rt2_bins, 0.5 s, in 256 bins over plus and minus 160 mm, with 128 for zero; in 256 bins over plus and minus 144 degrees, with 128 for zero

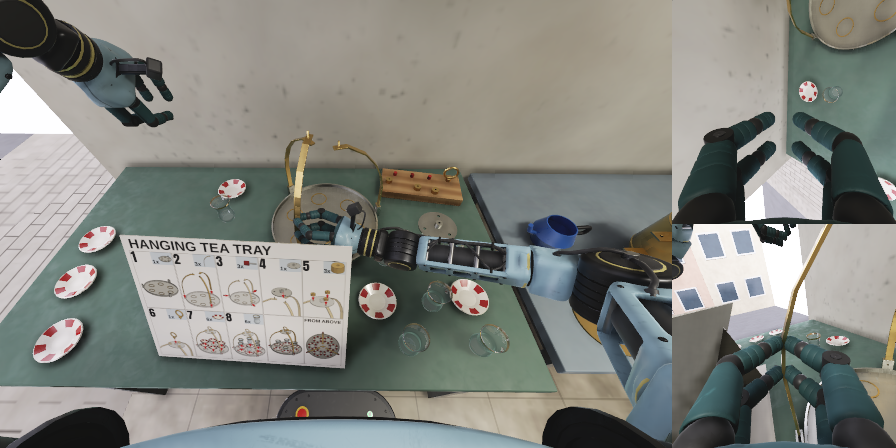R 460 77 199, 29 96 0, 94 -28 -18, 0, tips 19 -7 130, 19 6 131, -19 6 131, -19 -7 130. L 580 329 407, 65 0 -76, -76 0 -65, 17, tips 19 17 131, 19 -17 131, -19 -17 131, -19 17 131. Base. Head 0 52. Camera 129 1 634, 61 0 -79, 0 -100 0

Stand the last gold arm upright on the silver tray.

0 128 128 127 128 128 128 255 128 128 128 128 128 128 128 128 128 128 128 128 128 128 128 128 128 128 215 128 128 128 128 128 128 128 128 128 128 128 128 128 128 128 128 128
